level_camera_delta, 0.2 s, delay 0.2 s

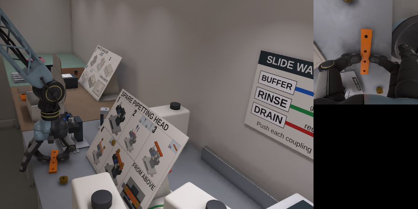R -340 583 829, -1 100 0, -96 -1 -29, 18, tips 0 -23 158, 30 99 175, 0 18 160, -30 99 175. Camera 592, 3 37 93, 100 -8 0

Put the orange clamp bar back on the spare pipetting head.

R500479500500500500485t500508496i500495501m500489494r500498501
